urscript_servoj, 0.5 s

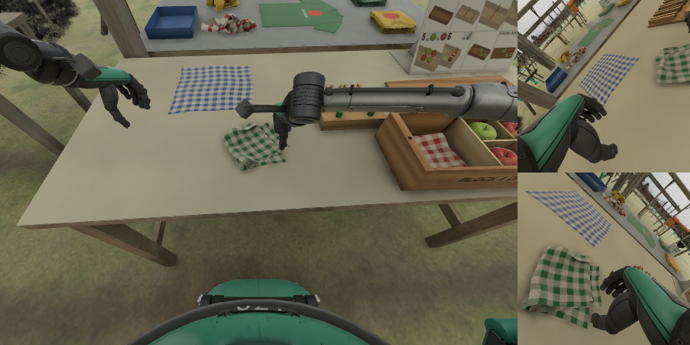R joints 95 39 -100 113 46 -72 80, 510 -59 61, 1 -2 -100, 100 7 0, 45, tips 15 17 124, 21 77 126, 4 77 125, -12 77 122, -27 79 109. L joints 72 76 -63 110 76 -59 16, 527 304 129, -1 0 -100, -95 31 1, 56, tips 15 -11 125, 21 -83 126, 4 -82 126, -12 -83 122, -28 -85 109. Torso joints 235. Base. Head 0 49. Camera 134 0 454, 55 0 -83, 0 -100 0
servoj([1.6568, 0.6754, -1.7458, 1.9719, 0.7981, -1.2514, 1.3985]) # right
rq_move(135) # right
set_thumb([0.015, 0.017, 0.124]) # right
set_index([0.021, 0.077, 0.126]) # right
set_middle([0.004, 0.077, 0.125]) # right
set_ring([-0.012, 0.077, 0.122]) # right
set_little([-0.027, 0.079, 0.109]) # right
servoj([1.2647, 1.3317, -1.1020, 1.9145, 1.3264, -1.0234, 0.2812]) # left
rq_move(106) # left
set_thumb([0.015, -0.011, 0.125]) # left
set_index([0.021, -0.083, 0.126]) # left
set_middle([0.004, -0.082, 0.126]) # left
set_ring([-0.012, -0.083, 0.122]) # left
set_little([-0.028, -0.085, 0.109]) # left
set_torso([0.235])
set_base([0.000, 0.000, 0.0000])
set_head([-0.0007, 0.8486])

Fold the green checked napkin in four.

servoj([1.6184, 0.6025, -1.7406, 1.9274, 0.7737, -1.4993, 1.7032]) # right
rq_move(136) # right
set_middle([0.004, 0.078, 0.125]) # right
set_ring([-0.013, 0.078, 0.122]) # right
set_thumb([0.015, -0.012, 0.125]) # left
set_index([0.021, -0.082, 0.126]) # left
set_ring([-0.013, -0.084, 0.122]) # left
set_little([-0.027, -0.085, 0.109]) # left
